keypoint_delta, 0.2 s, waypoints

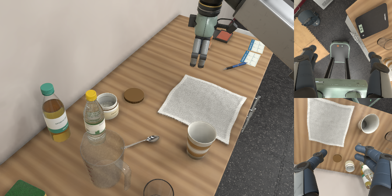R 178 433 636, 0 100 0, -24 0 -97, 68, tips 0 -50 146, 12 36 138, -12 36 138. L 150 387 -35, 0 100 0, -36 0 93, 126, tips 0 75 145, 12 -74 147, -12 -74 147. Camera 712, 4 69 72, 100 -5 0

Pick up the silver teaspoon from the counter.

R485514489507500480490501523t500509493i500490493m500490493
